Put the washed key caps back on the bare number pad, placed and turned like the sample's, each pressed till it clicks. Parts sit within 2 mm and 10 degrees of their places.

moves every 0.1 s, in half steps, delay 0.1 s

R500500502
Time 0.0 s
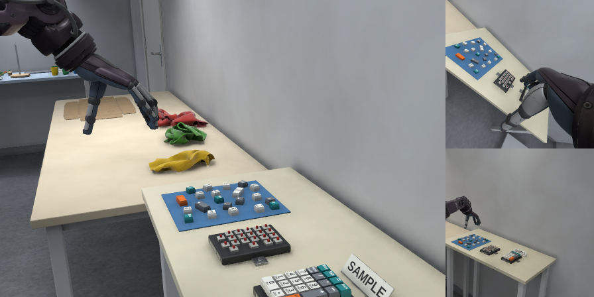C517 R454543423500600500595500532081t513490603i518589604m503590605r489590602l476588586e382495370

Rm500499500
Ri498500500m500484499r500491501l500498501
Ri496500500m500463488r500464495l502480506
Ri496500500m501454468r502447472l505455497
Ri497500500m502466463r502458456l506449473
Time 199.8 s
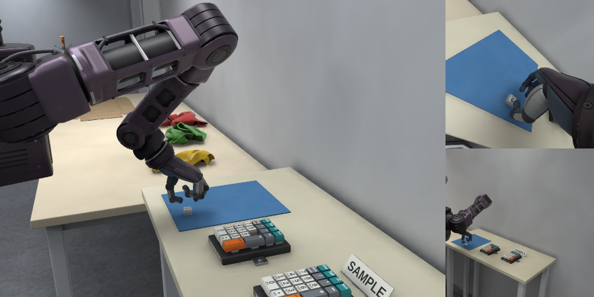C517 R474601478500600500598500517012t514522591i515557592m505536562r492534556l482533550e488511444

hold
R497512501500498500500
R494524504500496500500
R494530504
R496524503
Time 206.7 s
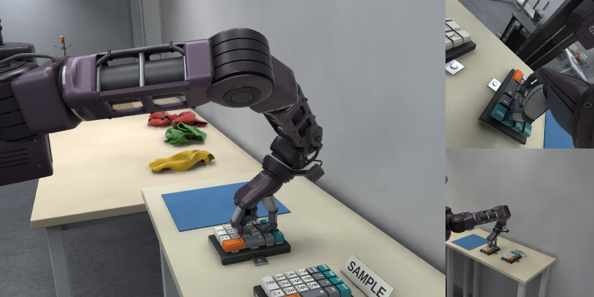C517 R507601438500600500404500474011t515522590i515553591m506537553r491536547l481535543e500520402

R506486505502500492500
R515488510503500490500t500501500i500501500m500499503r500498502l500500501
R519496511503500490500t499502500m500500505r500499503l501498503
R519502511502500492500m500500505r500498504l501498505
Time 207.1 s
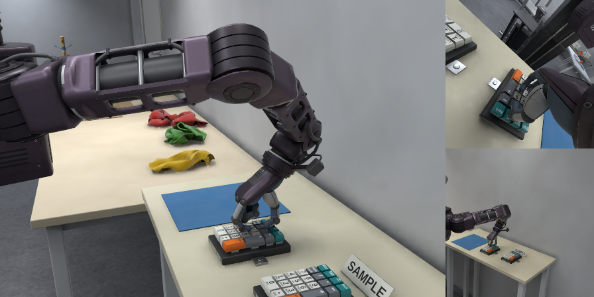C517 R509599439504600501404504474014t515520591i515556592m506537554r491536548l481535543e500518401

R514510509501500494500m500500505r500499505l501499503
R505516504502500496500m500499504l500500503
R499518502m500500503r500500503
R498518499i499501501
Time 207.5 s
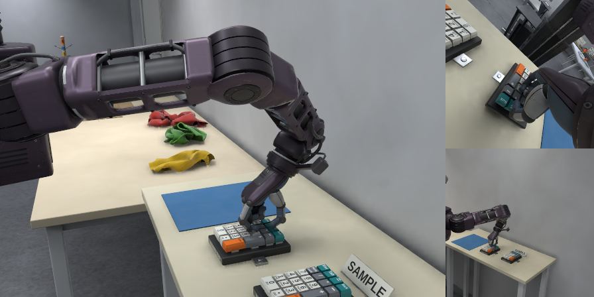C517 R512600441508600502404508474012t514522591i515556590m506537561r491534553l482533548e500519403

R500516500i499502502l501500501
Ri499502504
hold
Ri498503505
R502516501i498504505
R502512501
R502494501t500500499i498505506e498488499
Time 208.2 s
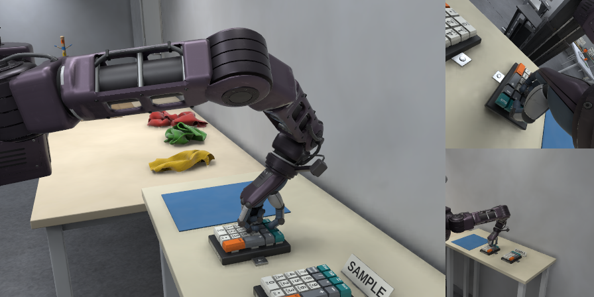C517 R511601441508600502404508474011t514522591i515554589m506537562r491534555l482533549e500520403

R500474504t499493499i497514505
R489456513500500500500t499492500i497517503
R476442522499502502500t499493500i498510499e494462504
R462436537497500505500i500500497l500499501e491454522
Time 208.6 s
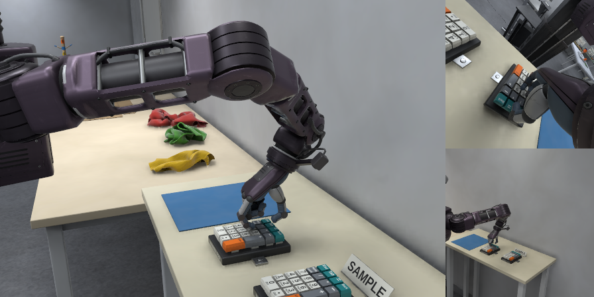C517 R512597442508600502404508474022t513517590i513566595m506537562r491534555l482533549e500517402

R453432551498500508500i501496497e488446539
R448432557498500508500e483438549
R449434555498500508500e477436551
R458446544496500507500i500499500e477448547
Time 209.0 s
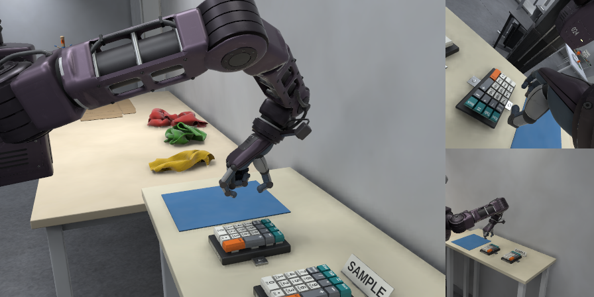C517 R504584450504600501404504474025t513514590i513566591m506537562r491534555l482532550e498506409

R469460532e482464533
R483480516e489482517
R493492505501500503500e496492505
hold
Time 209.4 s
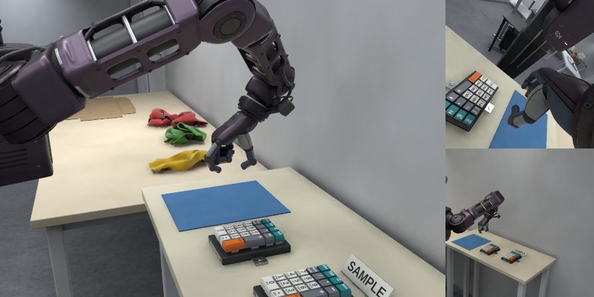C517 R497576456501600500403501474025t513514590i513565591m506537562r491534555l482532550e494498416

hold
hold
hold
hold
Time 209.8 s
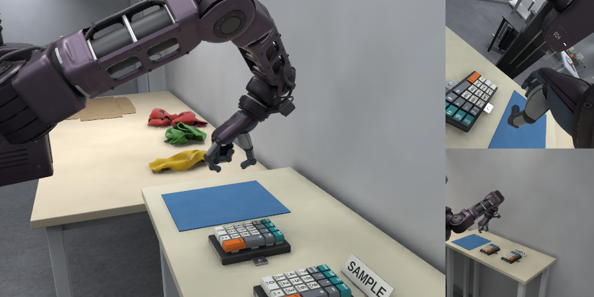C517 R498576456500600500403500474025t513514590i513565591m506537562r491534555l482532550e494498416

hold
hold
hold
hold
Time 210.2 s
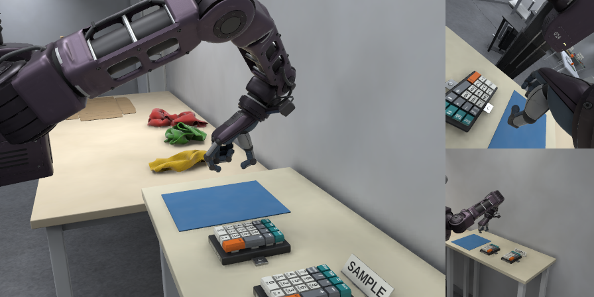C517 R498576456500600500403500474025t513514590i513565591m506537562r491534555l482532550e494498416

hold
hold
hold
hold
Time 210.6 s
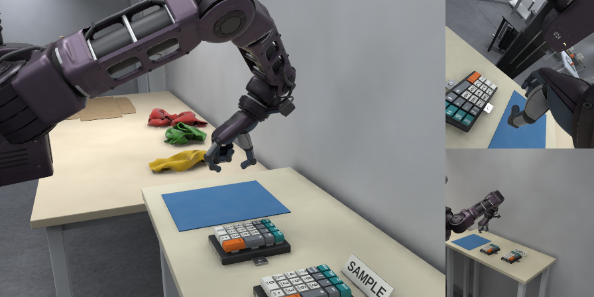C517 R498576456500600500403500474025t513514590i513565591m506537562r491534555l482532550e494498416

done
